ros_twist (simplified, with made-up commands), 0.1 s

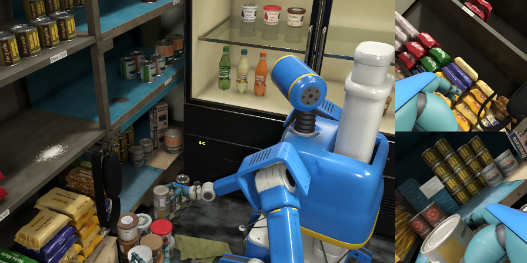R 665 -28 229, 45 87 -17, 89 -46 -1, 96, tips 15 -11 124, 21 105 124, 4 103 126. L 407 402 381, 77 -64 0, -64 -77 -8, 96, tips 15 12 123, 21 -106 124, 4 -106 125. Camera -231 1204 1439, 43 -76 -49, -86 -50 1

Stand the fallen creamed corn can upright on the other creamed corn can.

right_twist: {linear: {x: -0.016, y: -0.033, z: 0.010}, angular: {x: 0.00, y: 0.00, z: 0.00}}
right_gripper: {position: 0.096}
right_thumb: {thumb_x: 0.000, thumb_y: 0.000, thumb_z: 0.000}
right_index: {index_x: 0.001, index_y: -0.028, index_z: 0.011}
right_middle: {middle_x: 0.000, middle_y: 0.000, middle_z: 0.000}
left_twist: {linear: {x: 0.000, y: 0.000, z: 0.000}, angular: {x: 0.00, y: 0.00, z: 0.00}}
left_gripper: {position: 0.096}
left_thumb: {thumb_x: 0.000, thumb_y: 0.000, thumb_z: 0.000}
left_index: {index_x: 0.000, index_y: 0.000, index_z: 0.000}
left_middle: {middle_x: 0.000, middle_y: 0.000, middle_z: 0.000}
